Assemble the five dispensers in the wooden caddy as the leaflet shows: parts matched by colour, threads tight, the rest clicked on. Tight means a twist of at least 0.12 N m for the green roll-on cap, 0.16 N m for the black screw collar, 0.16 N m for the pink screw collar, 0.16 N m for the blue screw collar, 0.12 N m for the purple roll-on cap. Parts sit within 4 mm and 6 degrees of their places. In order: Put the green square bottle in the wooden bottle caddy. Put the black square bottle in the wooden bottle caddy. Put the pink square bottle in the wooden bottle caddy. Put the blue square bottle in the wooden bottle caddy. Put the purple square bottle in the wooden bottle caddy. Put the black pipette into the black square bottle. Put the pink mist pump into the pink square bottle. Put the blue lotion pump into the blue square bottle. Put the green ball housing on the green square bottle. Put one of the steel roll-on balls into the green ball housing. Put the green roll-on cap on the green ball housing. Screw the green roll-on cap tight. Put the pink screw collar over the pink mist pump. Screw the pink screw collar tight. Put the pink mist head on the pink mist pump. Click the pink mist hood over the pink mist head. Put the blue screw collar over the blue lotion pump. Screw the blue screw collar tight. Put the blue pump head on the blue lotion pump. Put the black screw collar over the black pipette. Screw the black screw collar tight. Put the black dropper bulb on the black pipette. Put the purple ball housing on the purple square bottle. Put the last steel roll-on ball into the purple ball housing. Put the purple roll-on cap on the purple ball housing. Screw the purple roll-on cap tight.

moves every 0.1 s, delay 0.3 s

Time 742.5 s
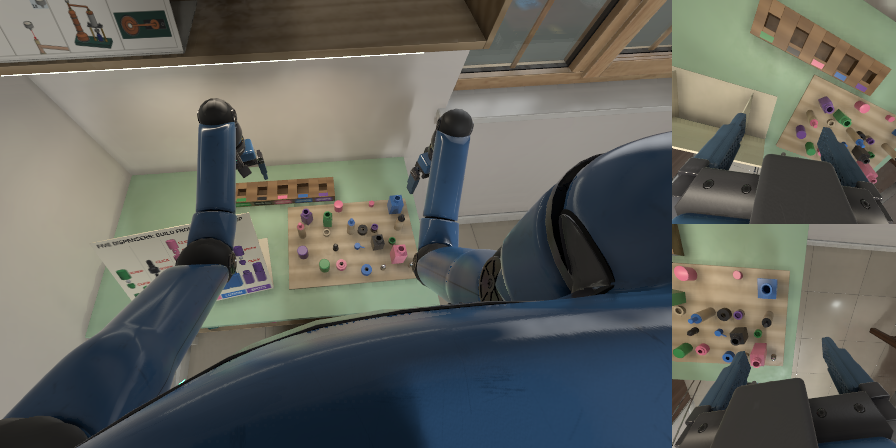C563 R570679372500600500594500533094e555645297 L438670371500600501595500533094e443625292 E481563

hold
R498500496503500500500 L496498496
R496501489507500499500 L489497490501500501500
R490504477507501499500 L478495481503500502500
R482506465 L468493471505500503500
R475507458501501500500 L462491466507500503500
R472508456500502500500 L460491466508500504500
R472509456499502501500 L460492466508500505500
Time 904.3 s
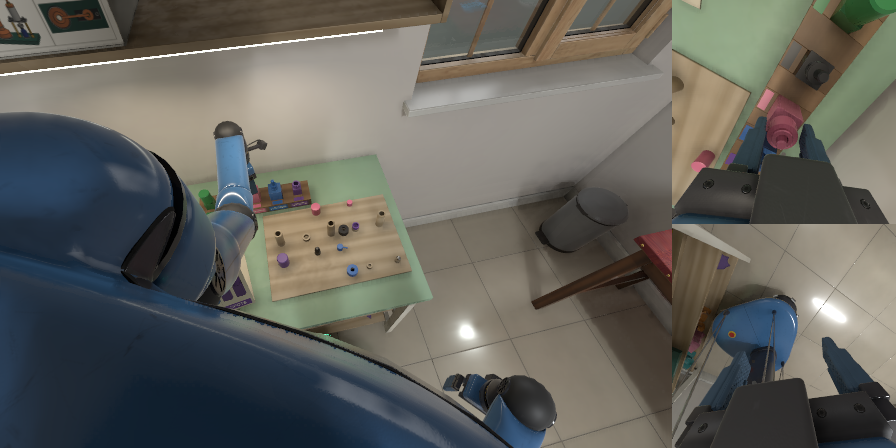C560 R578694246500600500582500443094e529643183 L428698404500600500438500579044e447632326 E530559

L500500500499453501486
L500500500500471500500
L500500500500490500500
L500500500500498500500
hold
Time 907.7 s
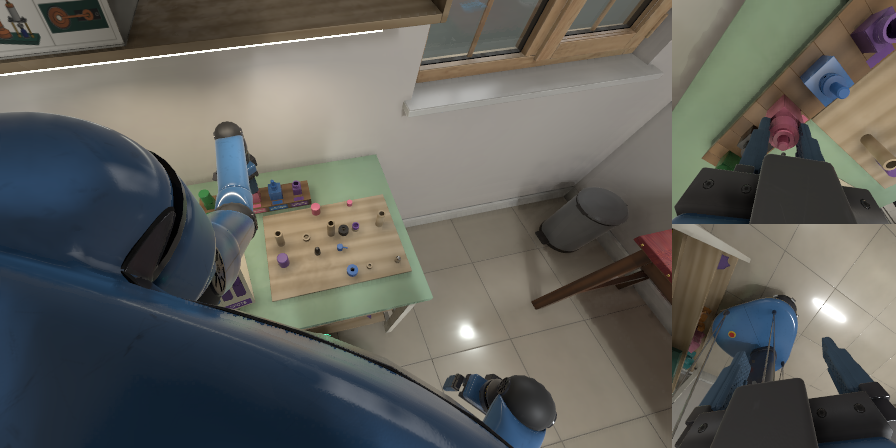C560 R578694246500600500582500443094e529643183 L428699404500600500565500424036e447632327 E530559

L499500500501551500500
L500499500501551500500
L500499500500551500500
L500500500500551500500
L500500500501546500514
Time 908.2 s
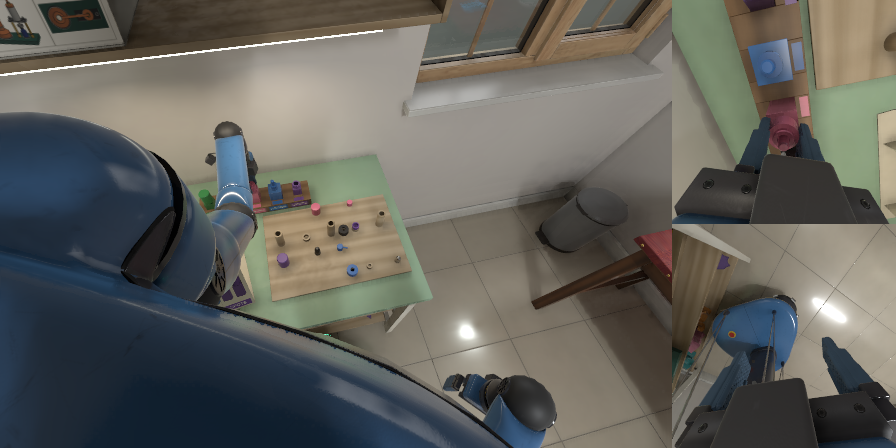C560 R578694246500600500582500443094e529643183 L428699403500600500473500404036e447632327 E530559

L500500500501529500509
L499499500500511500500
hold
L500500500
hold
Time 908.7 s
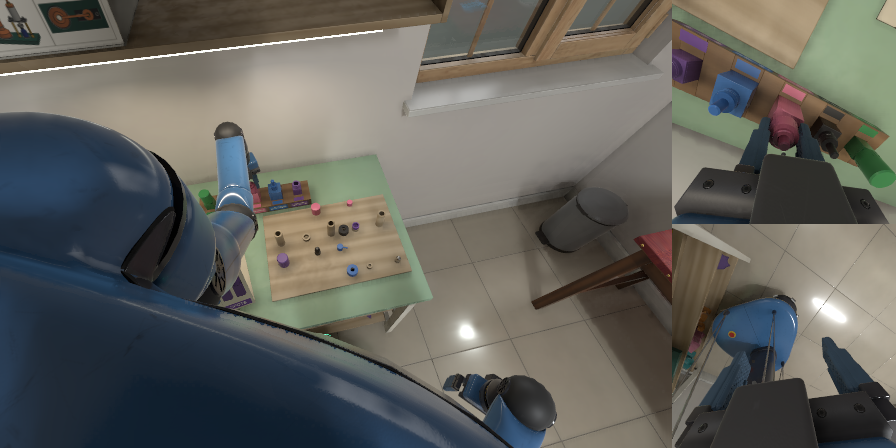C560 R578694246500600500582500443094e529643183 L428699404500600500410500456047e447632327 E530559

hold
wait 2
L500500500500478500500
L500500500500457500500
L500499500500450500500
L500499499500449500500
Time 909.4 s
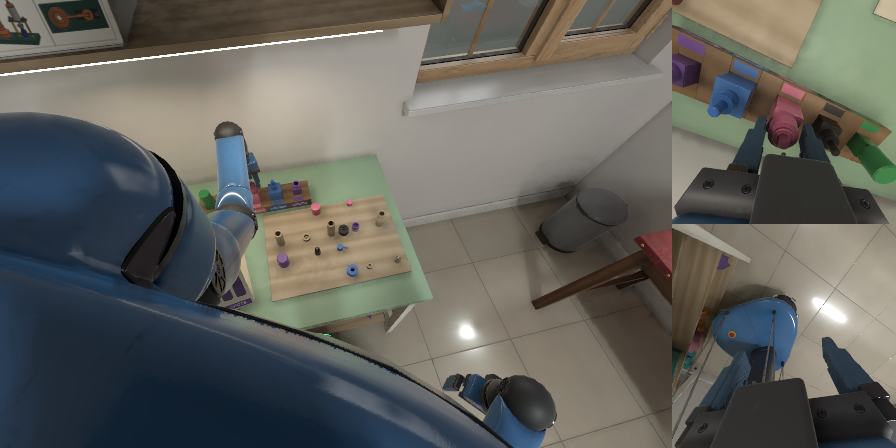C560 R578694246500600500582500443094e529643183 L428699404500600500410500456045e447632327 E530559

L500500499500449500500
L500500500499449501500
L500500500499449501500
L500499500500449500500
L500500500500450500500
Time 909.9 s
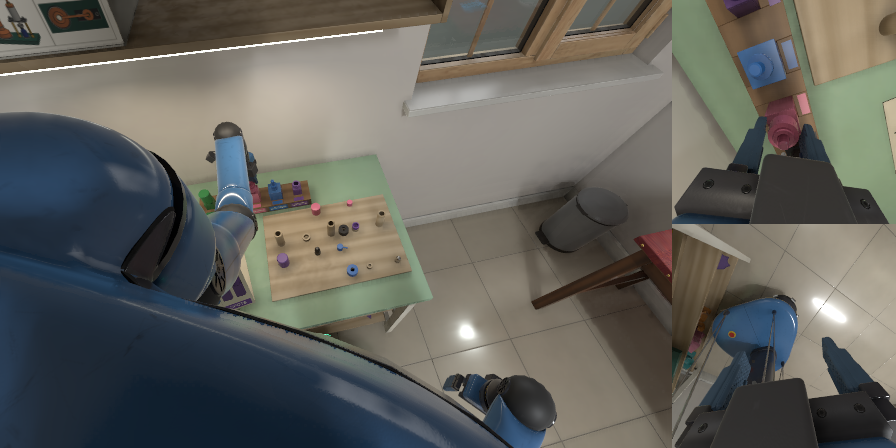C560 R578694246500600500582500443094e529643183 L428699403500600500480500402045e447633326 E530559

L500500500500449500500
L500499500500449500500
L500499500500449500500
L500500500499449501500
L500500500499449501500
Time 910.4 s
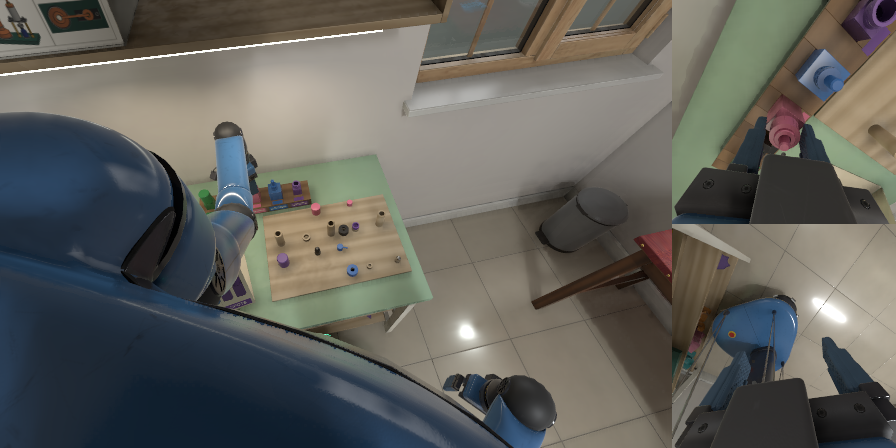C560 R578694246500600500582500442094e529643183 L428699403500600500570500429045e447633326 E530559

L500499500500450500500
L500500500500450500500
L500500500500449500500
L500499500500449500500
L500500499500449500500
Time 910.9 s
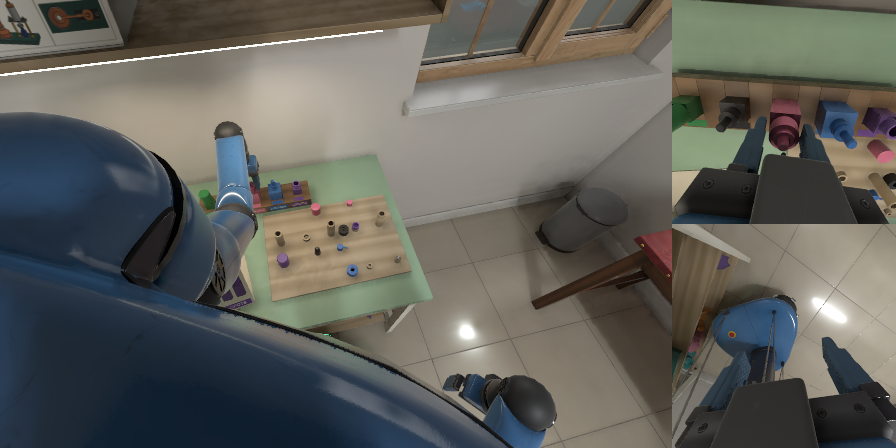C560 R578694246500600500582500443094e529643183 L428699403500600500598500518045e447632326 E530559

L500500500500450501500
L500500500500450501500
L500499500500449500500
L500500500500449500500
L500500500500449500500
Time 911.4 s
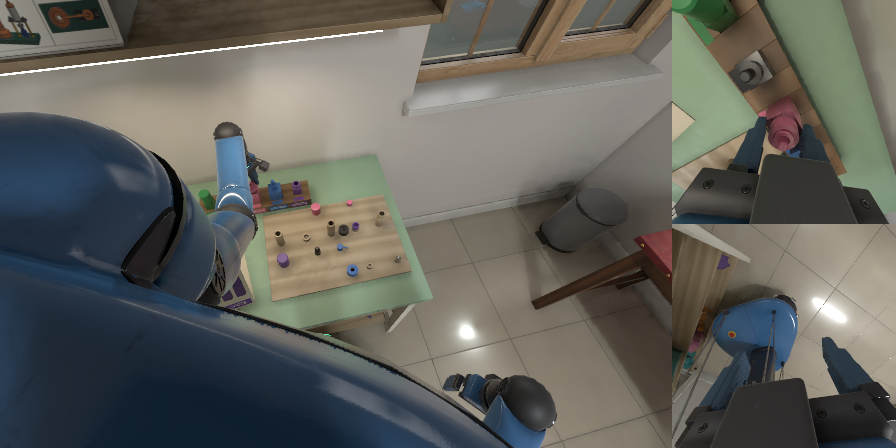C560 R578694246500600500582500442094e529643183 L428699403500600500540500592045e447633326 E530559

L500500500500449500500
L500499500500449500500
L500499500500450500500
L500500499499450501500
L500500499499449501500
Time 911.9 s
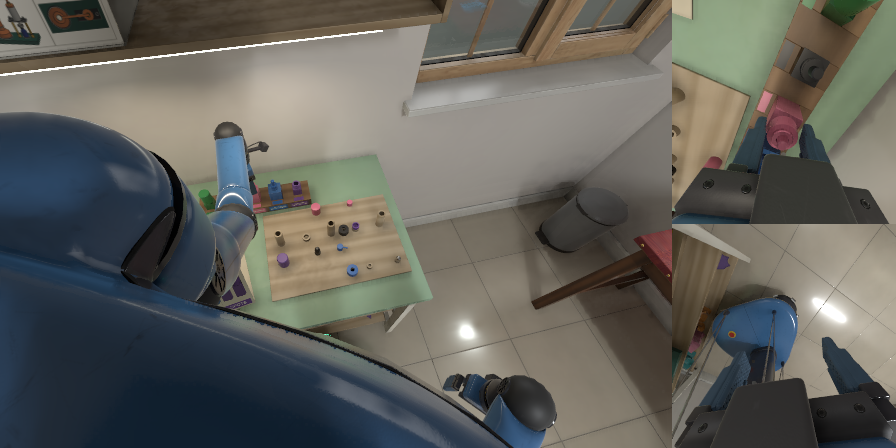C560 R578694246500600500582500443094e529643183 L428699404500600500438500579045e447633326 E530559

L500499500500453500486
L500500500500471500500
L500500500500490500500
hold
hold
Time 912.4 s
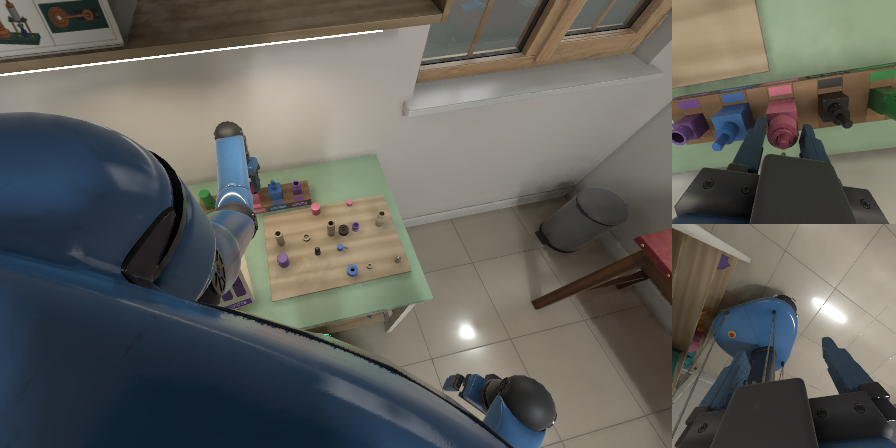C560 R578694246500600500582500443094e529643183 L428699403500600500400500505045e447632326 E530559

hold
L500500500500500500492
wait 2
L500500500500522500500
L500500500500543500500
L500500500501550500500
L500500500501551500500
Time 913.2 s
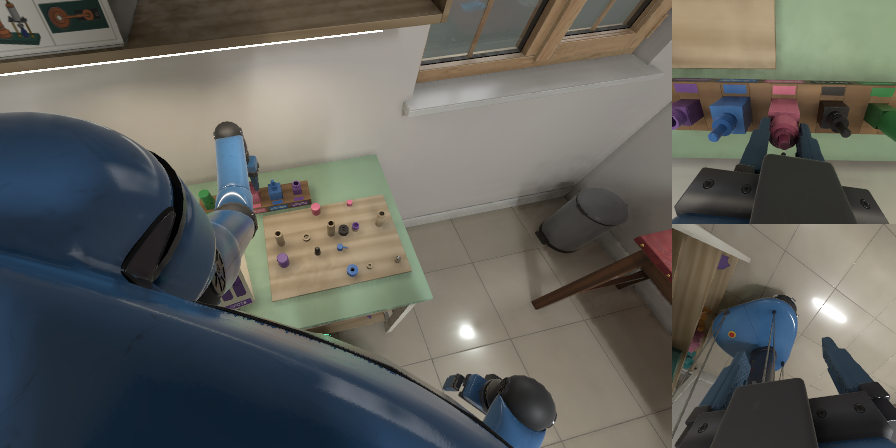C560 R578694246500600500582500443094e529643183 L428699403500600500400500501035e447632327 E530559

L500500500500551499500
L500500500500551499500
L500500500500551500500
L500500500500551500500
L500500500500551500500
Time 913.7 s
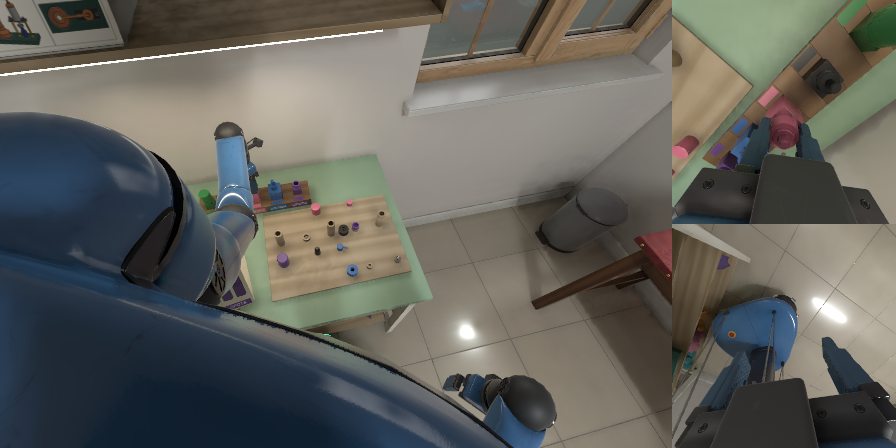C560 R578694246500600500582500443094e529643183 L428699404500600500436500577035e447633327 E530559

L500500500500551499500
L500500500500551499500
L500500500500551500500
L500500500500551500500
L500500500500550500500
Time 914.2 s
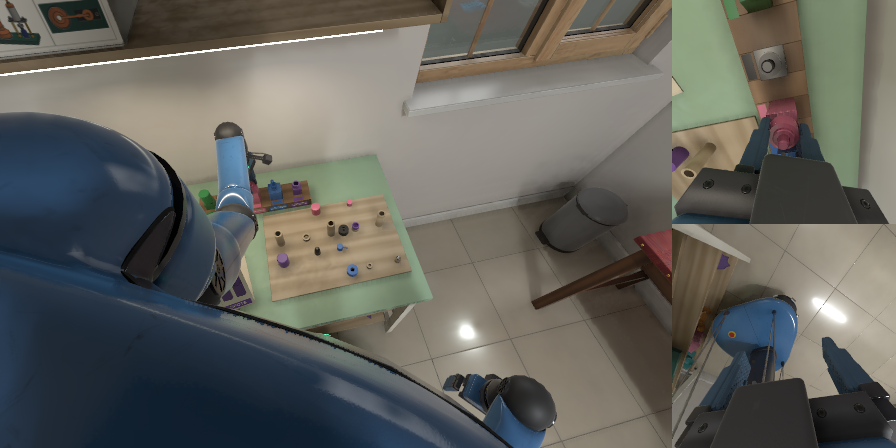C560 R578694246500600500582500443094e529643183 L428699404500600500537500593035e447633326 E530559

L499500500500550500500
L499500500500551500500
L500500500500551500500
L500500500500551500500
L500500500500551500500
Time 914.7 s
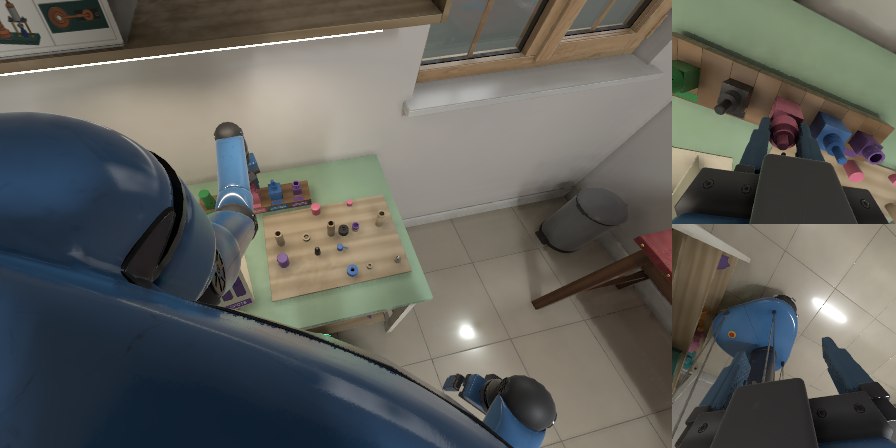C560 R578694246500600500582500442094e529643183 L428699404500600500595500531035e447633326 E530559

L499500500500551500500
L499500500501551500500
L499500500501551500500
L500500500500551500500
L500500500500551500500
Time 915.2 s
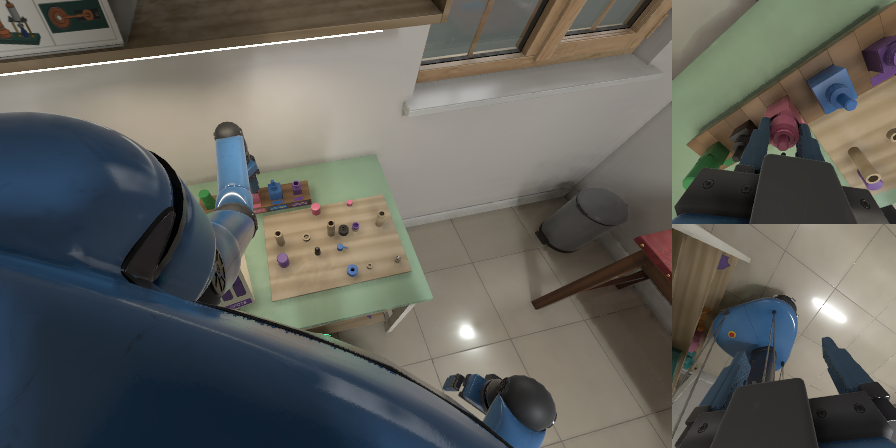C560 R578694246500600500582500443094e529643183 L428699404501600500579499438035e447632327 E530559

L500500500501551500500
L500500500501551500500
L500499500501551500500
L500499500500550500500
L500500500500550500500
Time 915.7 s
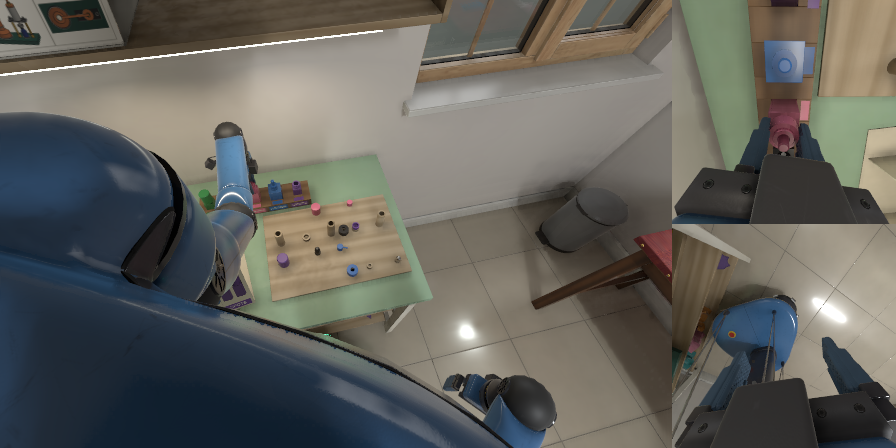C560 R578694246500600500582500442094e529643183 L428699403501600500483500401035e447632327 E530559

L500500500501547500514
L500500500501529500509
L499499500500511500500
hold
L500500500
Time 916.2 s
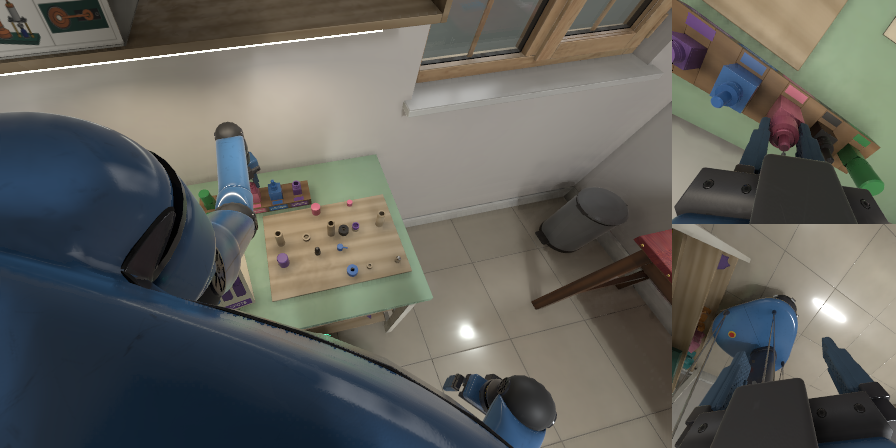C560 R578694246500600500582500443094e529643183 L428699403500600500412500452035e447633326 E530559

hold
hold
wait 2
L500500500500479500500
L500500500500457500500
L500499500500451500500
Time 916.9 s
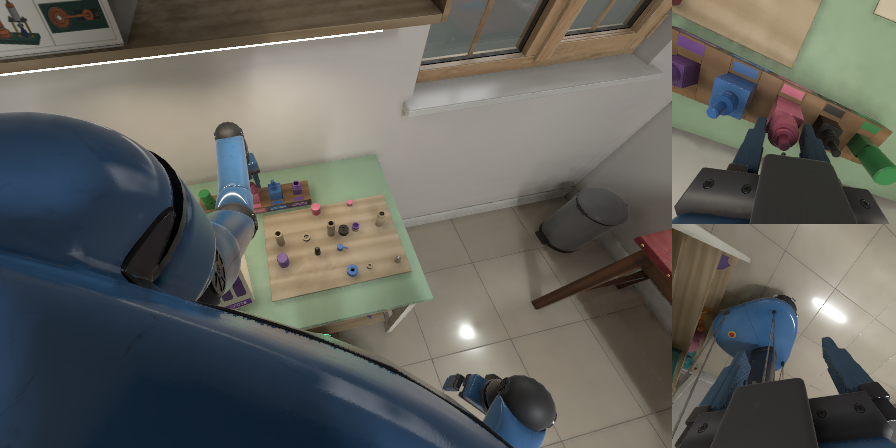C560 R578694246500600500582500443094e529643183 L428699403500600500410500456044e447632327 E530559

L500499500500451500500
L500500500500451501500
L500500500500451501500
L500500500500450500500
L500500500500450500500
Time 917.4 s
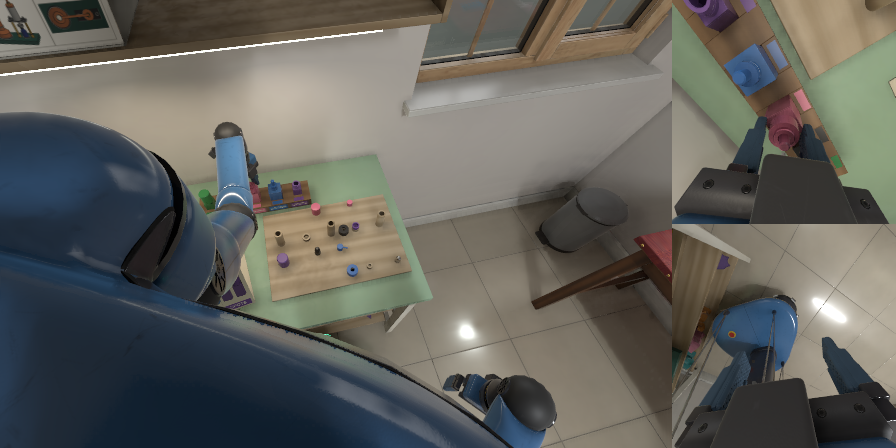C560 R578694246500600500582500442094e529643183 L428699403500600500459500409044e447632326 E530559

L500499500499451500500
L500499500499451500500
L500500500500451500500
L500500499500451500500
L500499499500450500500
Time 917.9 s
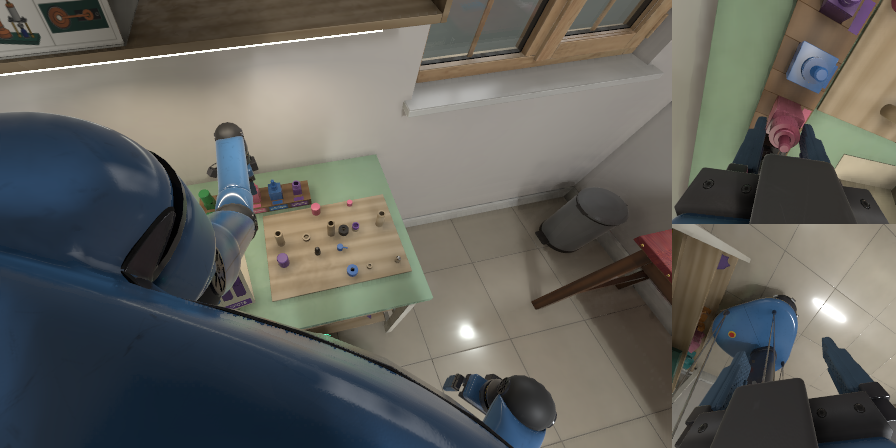C560 R578694246500600500582500442094e529643183 L428699404500600500551500414044e447632327 E530559

L500499500500450501500
L500500500499451501500
L500500500500451500500
L500500500500451500500
L500500500500451500500
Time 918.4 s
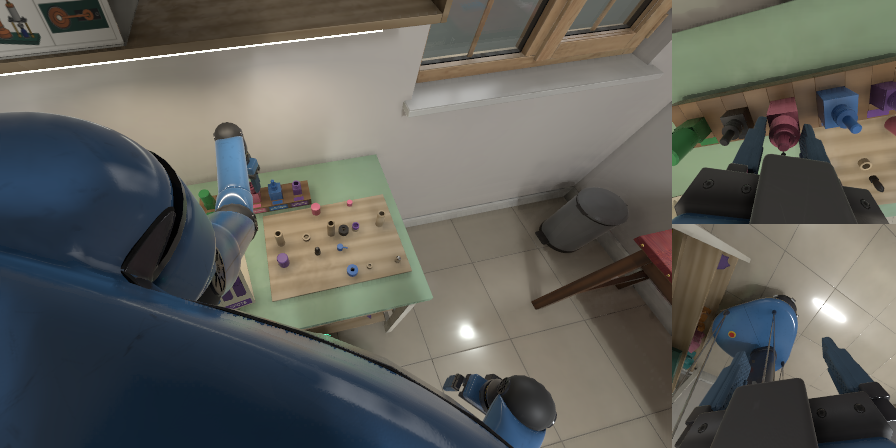C560 R578694246500600500582500443094e529643183 L428699403500600500600500491044e448633326 E530559

L500499500500451500500
L500500500500450500500
L500500500500451500500
L500499500500455500485
L500500500500472500500
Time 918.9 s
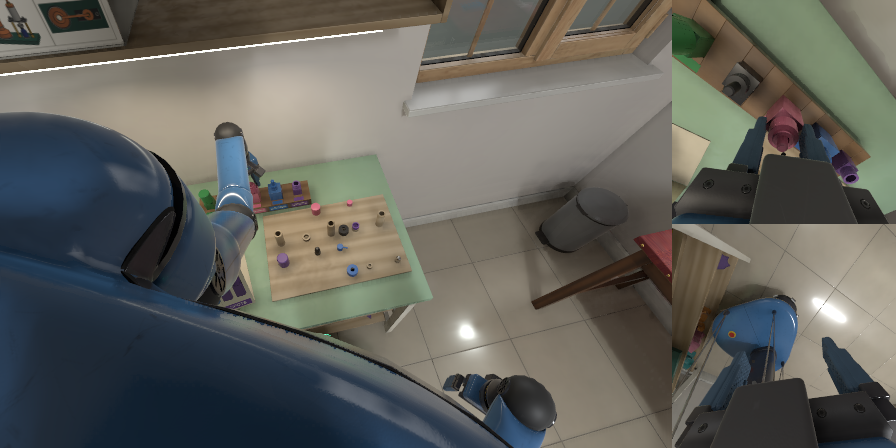C560 R578694246500600500582500442094e529643183 L428699403500600500558500581044e447633326 E530559

L500500500500489500500
hold
hold
hold
hold
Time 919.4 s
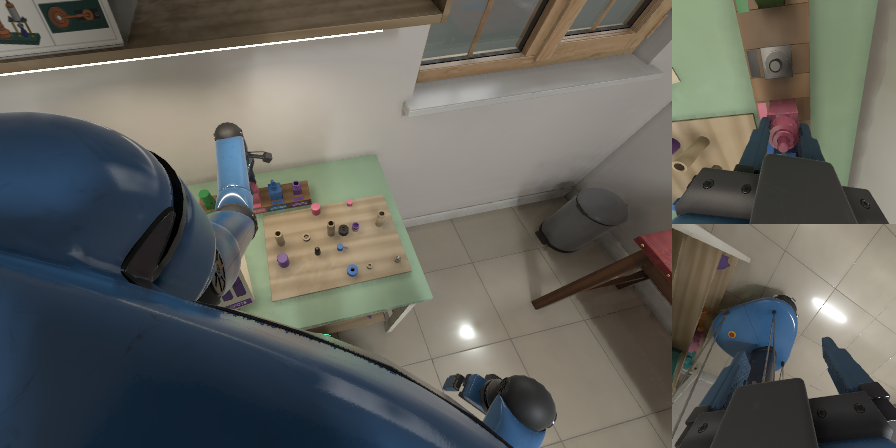C560 R578694246500600500582500443094e529643183 L428699403500600500507500600036e447633326 E530559

L500499499500521500490
L500499499500542500500
L500500500500548500500
L500500500500548500500
L500499500500548500500
L500499500500548500500
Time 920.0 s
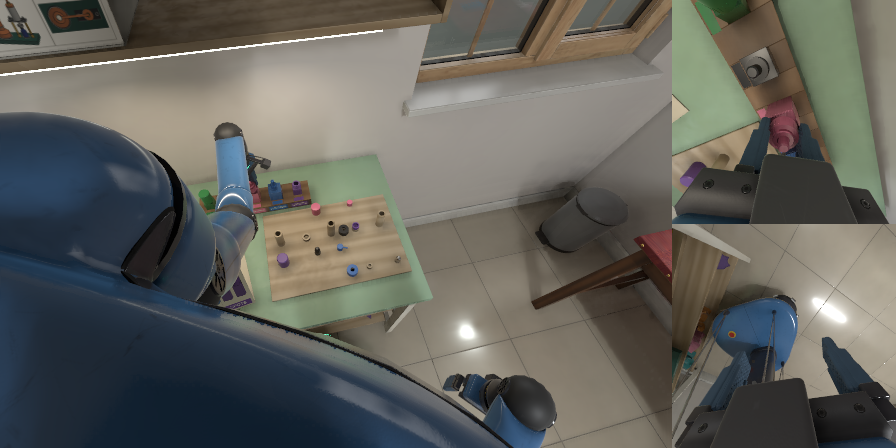C560 R578694246500600500582500442094e529643183 L428699403500600500546500589036e447633326 E530559

L500499500500549500500
L500500500500549500500
L500500500500549500500
L500499499500548500500
L499499499500549500500
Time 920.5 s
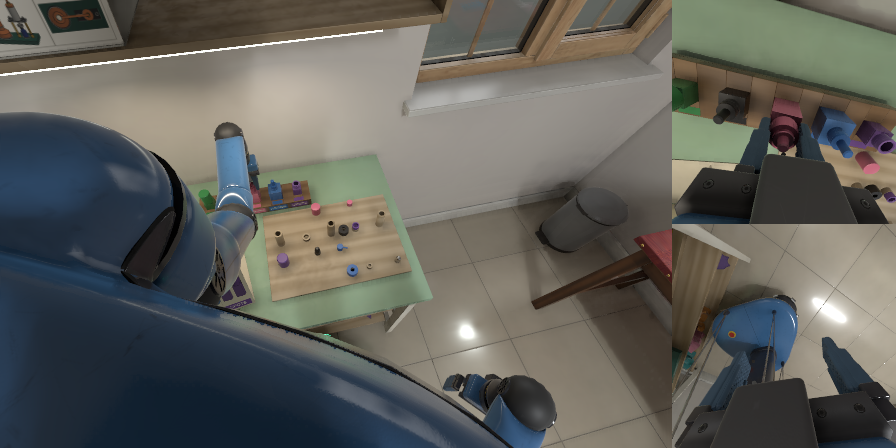C560 R578694246500600500582500443094e529643183 L428699404500600500599500516035e447633326 E530559

L499499500500550500500
L500500500500550499500
L500500500501546499504
L499500500501530500490
L499500500500511500490
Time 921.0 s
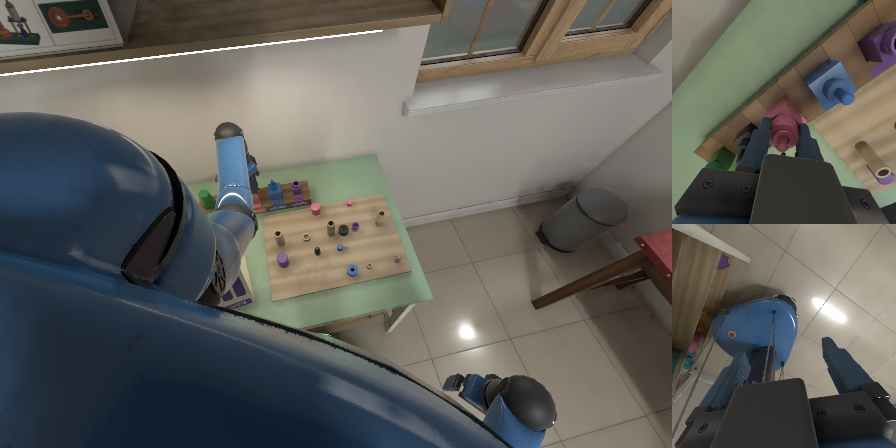C560 R578694246500600500582500442094e529643183 L428699404500600500566500425036e447632327 E530559

L500500500500503500490
L500500500500501500500
hold
hold
hold
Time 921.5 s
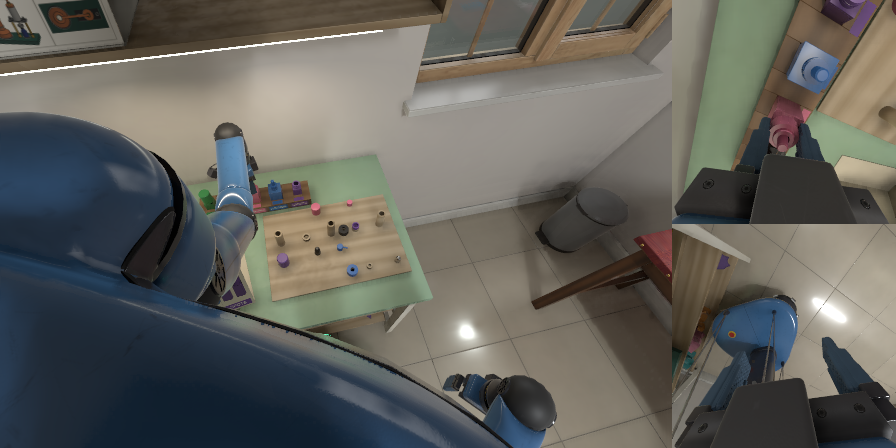C560 R578694246500600500582500443094e529643183 L428699403500600500544500410035e447633326 E530559

hold
hold
L500500500500501500514
L500500500500501500511
hold
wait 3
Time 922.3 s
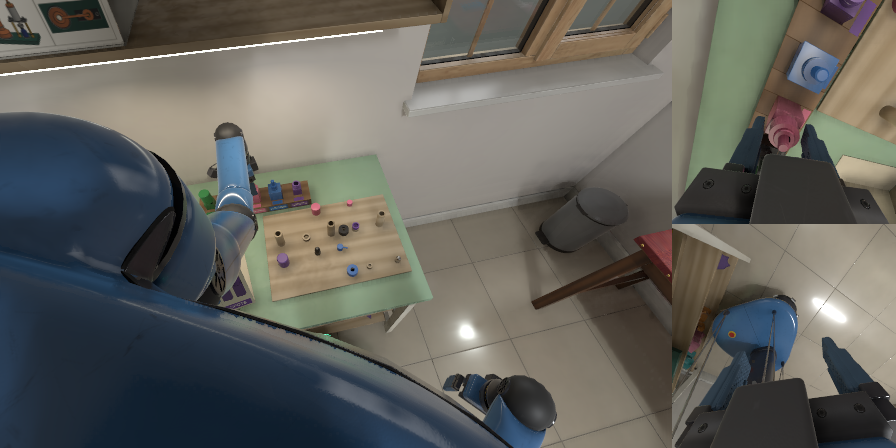C560 R578694246500600500582500443094e529643183 L428700403500600500544500410049e447633326 E530559

hold
hold
L500500500500500500484
hold
hold
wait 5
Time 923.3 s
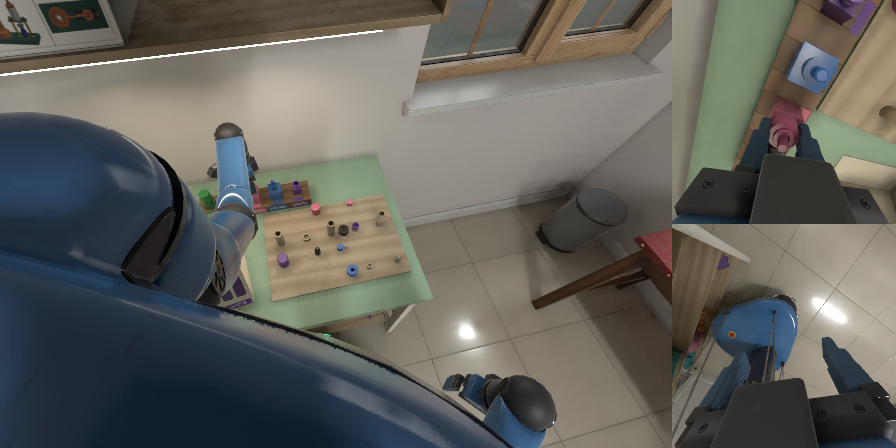C560 R578694246500600500582500443094e529643183 L428700403500600500544500410035e447633326 E530559

L500499500500500500490
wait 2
L500500500500519500500
L500500500500538500500
L499500500500545500500
L499500500500544500500
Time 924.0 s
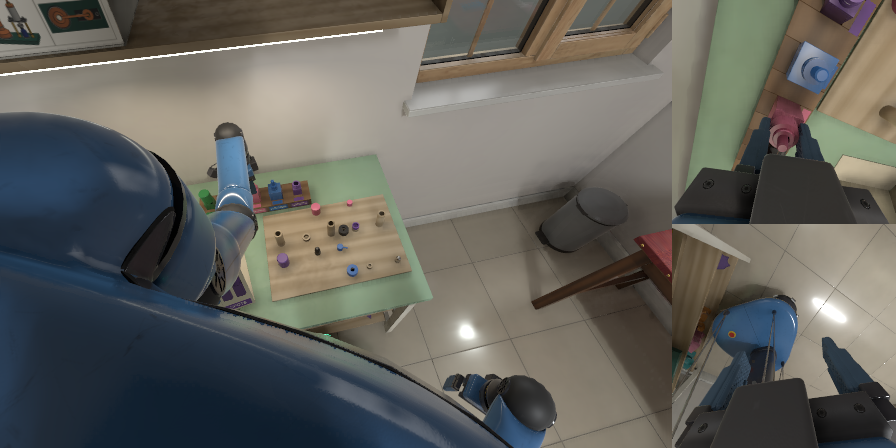C560 R578694246500600500582500442094e529643183 L428700403500600500540500408035e447633326 E530559

L500500500500528500490
L500500500500511500500
hold
hold
hold
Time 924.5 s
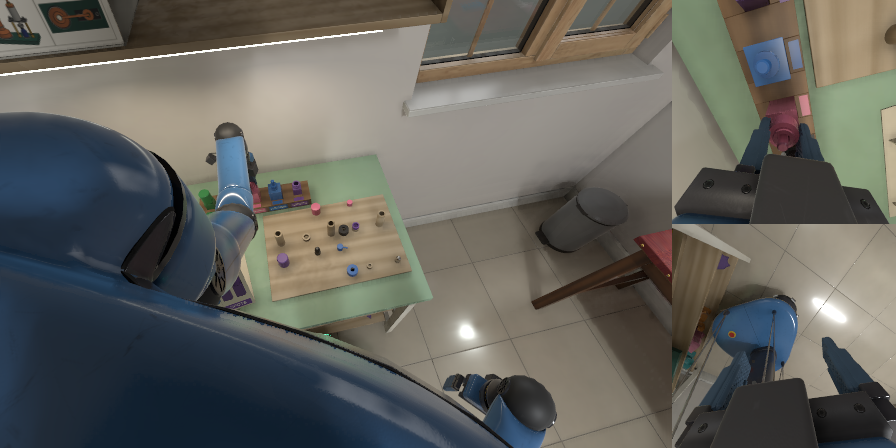C560 R578694246500600500582500442094e529643183 L428699403500600500477500403035e448633326 E530559

hold
L501500500500501499514
L501500500500501499512
hold
hold
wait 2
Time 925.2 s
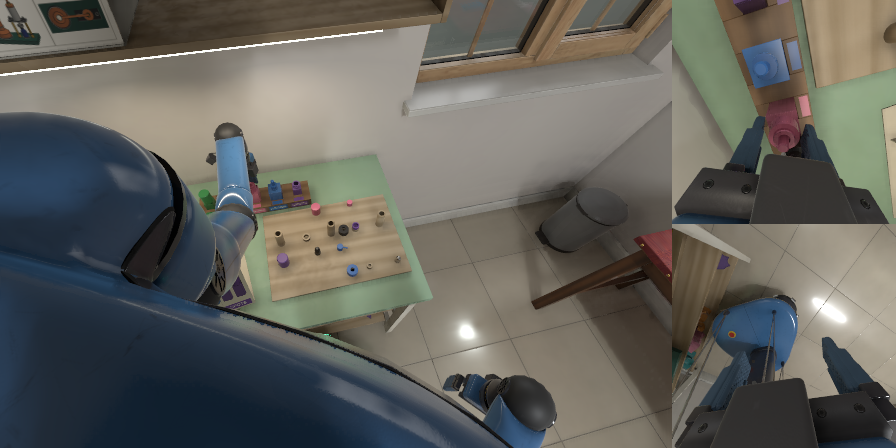C560 R578694246500600500582500443094e529643183 L428700403500600500476500403049e447633326 E530559

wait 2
L500490499
L500479499
L504471500500498500500
L510470500500496500500
L523480500500494499500
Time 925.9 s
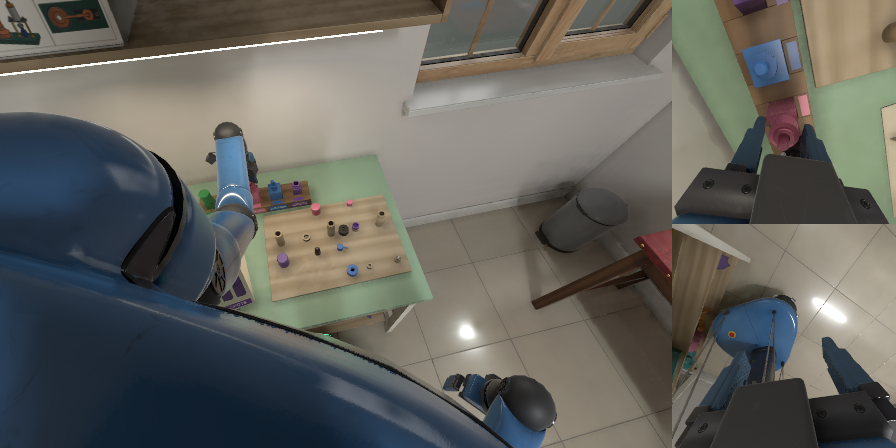C560 R578694246500600500582500442094e529643183 L428698403500600500476500403047e447633326 E530559

L537494499501492498487
L547506499501489497500
L551512499501487497500
L553515499501485497500
L553515500501484496500
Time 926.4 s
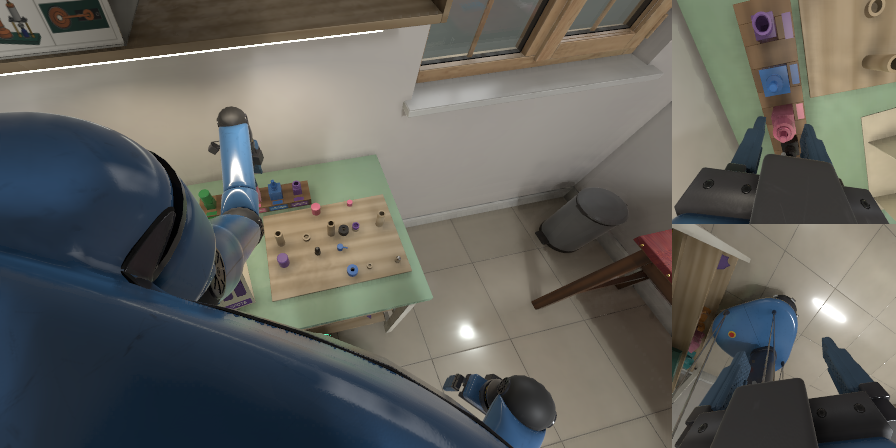C560 R578694246500600500582500443094e530643183 L438686403502600502485502401047e452635324 E530559

L553516499501484495500
L552515499501484495500
L552515499501484496500
L553515499501484496500
L553515499500485495500
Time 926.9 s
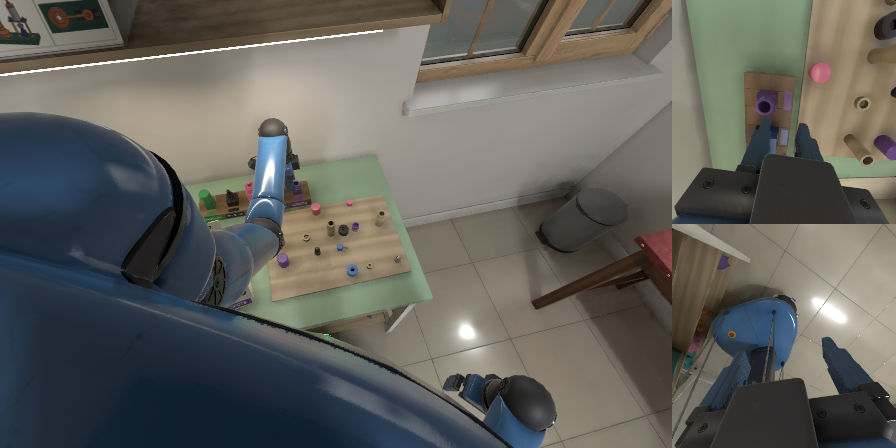C560 R578694246500600500582500443094e529643183 L467694403508600505514504401034e462638320 E530559

L552514499500485495500
L550514499501487496500
L548514499501489496500
L539513500500491497500
L528511500500494498500
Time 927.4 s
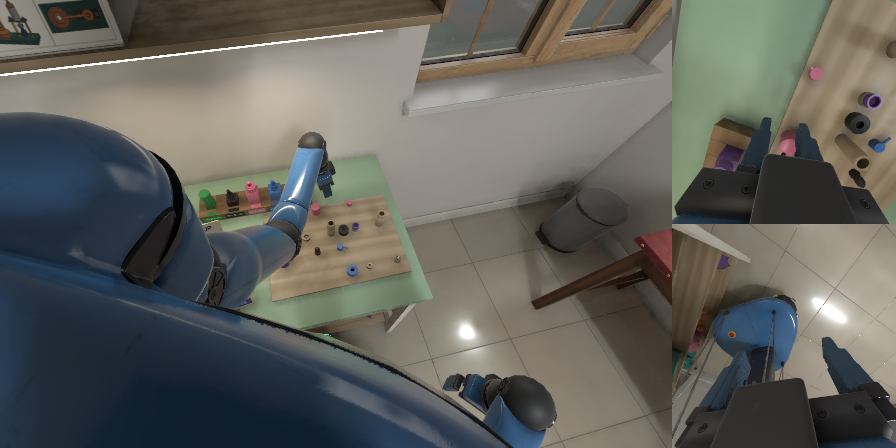C560 R578694246500600500582500443094e529643183 L499704402514599509545502411034e474638319 E530559

L516508500500497499500
L507505500500499499500
hold
hold
hold
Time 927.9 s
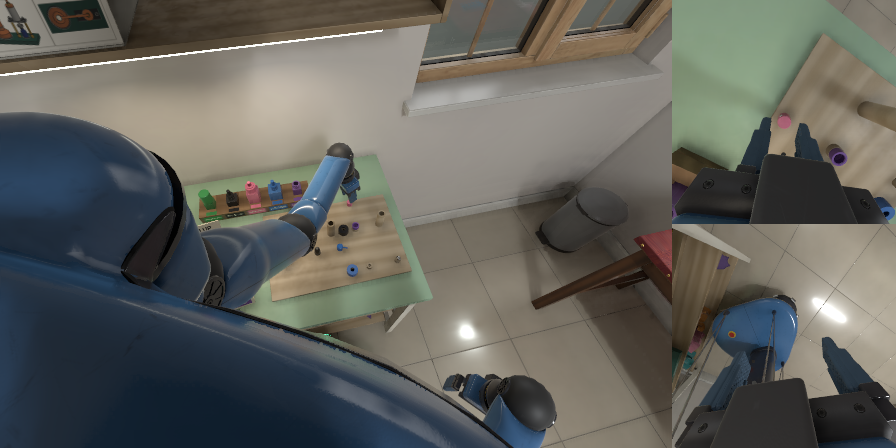C560 R578694246500600500582500443094e529643183 L515710402516598511556500417034e479635322 E530559

hold
L500506500500495500500
L500512500500490500500
L500515500501491500500
L499515500501493500500
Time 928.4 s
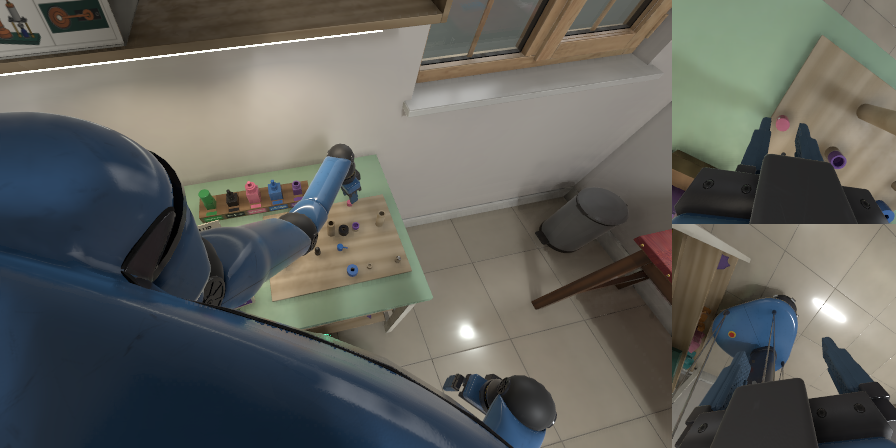C560 R578694246500600500582500442094e529643183 L516710402517598511556500417034e480635322 E530559

L499512500
L500508500
L500505500
L500503500
hold
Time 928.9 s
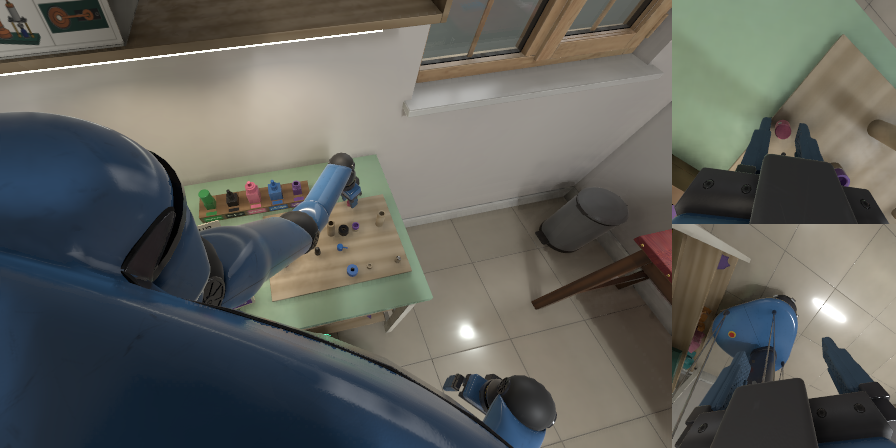C560 R578694246500600500582500443094e529643183 L516718402515598514567500425034e481634323 E530559

hold
L500500499500500500481
hold
L500500500
hold
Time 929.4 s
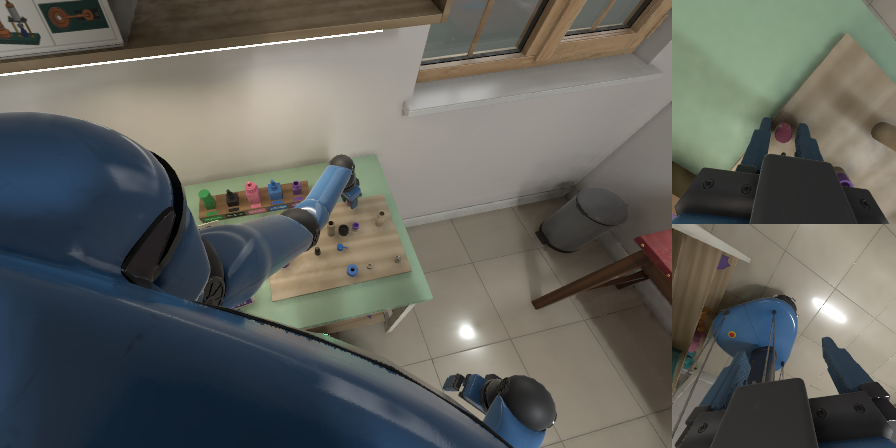C560 R578694246500600500582500442094e529643183 L516719402516598514566500425034e481633324 E530559

hold
hold
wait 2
L499491500500499500490
L496481500500497500500
L485474500499494500500
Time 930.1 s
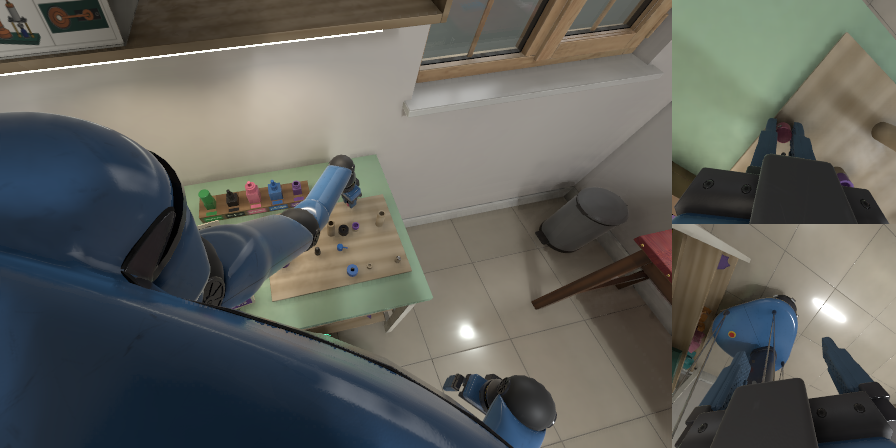C560 R578694246500600500582500443094e529643183 L516720402516598514566500425020e481633324 E530559

L473471500499490501500
L463474501499487501500
L455480502499485501500
L451483502499484500500
L450485501499483500500
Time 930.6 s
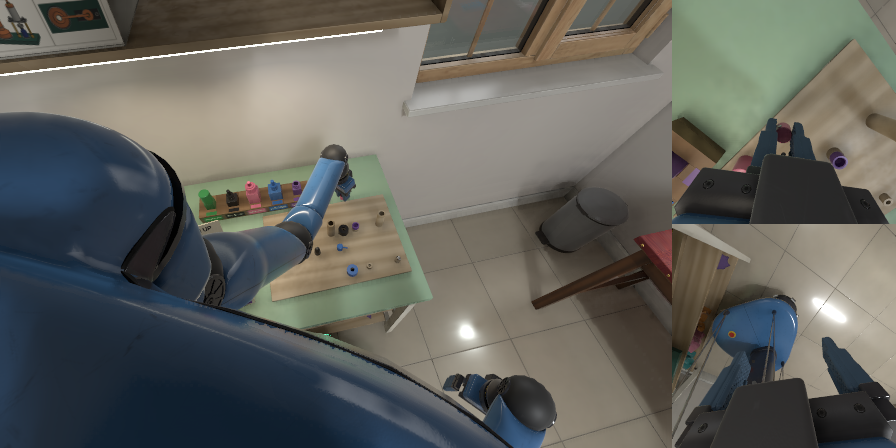C560 R578694246500600500582500443094e529643183 L505706402513598515577500436020e475639317 E530559

L450485501499482501500
L451485501499482501500
L451485502500482501500
L451485502500481501500
L451485501500482501500
